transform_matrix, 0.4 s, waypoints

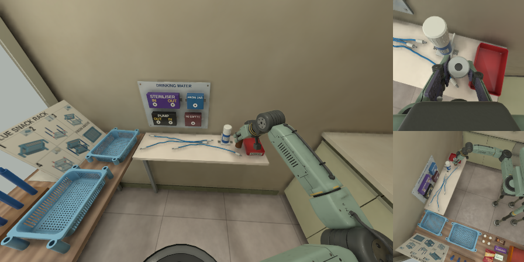R 693 -395 92, 58 -5 -81, -7 -100 0, 34. Base. Head -16 38. Camera 239 -24 555, 76 -22 -62, -28 -96 0
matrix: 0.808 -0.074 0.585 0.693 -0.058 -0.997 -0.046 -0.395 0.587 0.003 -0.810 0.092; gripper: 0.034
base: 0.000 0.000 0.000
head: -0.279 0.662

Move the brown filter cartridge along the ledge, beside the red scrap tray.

matrix: 0.806 -0.077 0.587 0.695 -0.058 -0.997 -0.052 -0.400 0.589 0.008 -0.808 0.072; gripper: 0.028
